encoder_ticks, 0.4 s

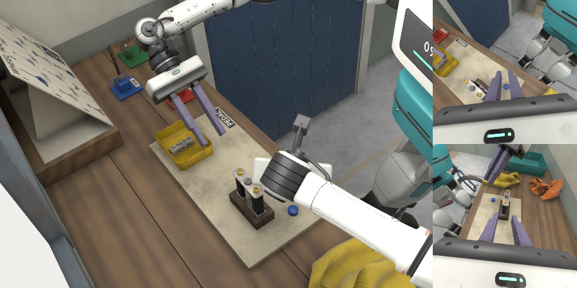R joints 95 30 -101 47 -29 90 -95, 555 -123 154, -25 75 -62, 95 33 0, 36. L joints 91 37 -86 93 -54 76 -66, 419 28 135, -29 -56 -77, -88 48 -2, 18. Torso joints 303. Camera 635 570 876, -8 -67 -73, -95 27 -14
3128,2392,898,2584,1718,3072,972,36,3078,2465,1071,3101,1431,2912,1295,18,303

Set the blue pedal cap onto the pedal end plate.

3128,2391,897,2583,1717,3072,972,36,3098,2621,977,3393,1161,2576,1836,18,303
